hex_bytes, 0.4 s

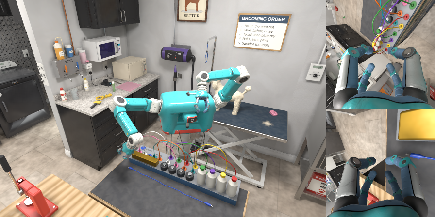R -271 893 992, -48 81 33, 10 42 -90, 32, tips 0 -23 123, 23 0 123, 0 23 123, -22 0 123. L 235 593 1038, -5 80 -60, -65 43 63, 44, tips 0 29 123, 29 0 123, 0 -29 123, -29 0 123. Base. Camera 1923, 0 48 88, 100 1 0

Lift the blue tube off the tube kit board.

A8EAA3880894769762BDE8008008008008008008008008008008008008017FE803800800800A5A800800800800800800800800800800800800800800800
